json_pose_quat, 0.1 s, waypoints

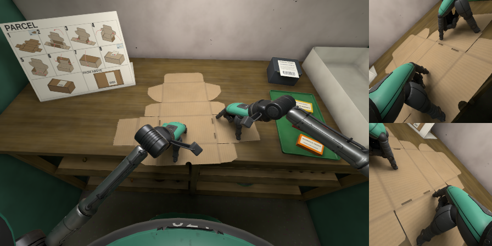R 473 -141 13, -8 12 -99, 80 60 1, 72, tips 13 -12 123, 14 106 123, 6 44 75, -10 40 66, -21 39 60. L 385 37 14, -1 -8 -100, -97 24 -1, 72, tips 15 12 123, 15 -106 124, 6 -44 75, -10 -40 66, -21 -39 60. Base. Head 3 50. Camera 107 4 541, 58 4 -81, 6 -100 0
{"right": {"position": [0.473, -0.141, 0.013], "rotation": [0.060, -0.445, -0.893, -0.035], "gripper": 0.072, "thumb": [0.013, -0.012, 0.123], "index": [0.014, 0.106, 0.123], "middle": [0.006, 0.044, 0.075], "ring": [-0.010, 0.040, 0.066], "little": [-0.021, 0.039, 0.060]}, "left": {"position": [0.385, 0.037, 0.014], "rotation": [0.030, 0.617, -0.786, 0.029], "gripper": 0.072, "thumb": [0.015, 0.012, 0.123], "index": [0.015, -0.106, 0.124], "middle": [0.006, -0.044, 0.075], "ring": [-0.010, -0.040, 0.066], "little": [-0.021, -0.039, 0.060]}, "base": [0.000, 0.000, 0.000], "head": [0.056, 0.880]}

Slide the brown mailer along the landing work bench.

{"right": {"position": [0.408, -0.130, 0.009], "rotation": [0.061, -0.486, -0.871, -0.036], "gripper": 0.071, "thumb": [0.017, -0.011, 0.123], "index": [0.016, 0.106, 0.124], "ring": [-0.010, 0.040, 0.067]}, "left": {"position": [0.338, 0.054, 0.012], "rotation": [0.032, 0.579, -0.814, 0.028], "gripper": 0.073, "thumb": [0.014, 0.013, 0.122], "index": [0.016, -0.106, 0.124], "ring": [-0.010, -0.040, 0.067], "little": [-0.021, -0.038, 0.060]}, "base": [0.000, 0.000, 0.001], "head": [0.064, 0.880]}
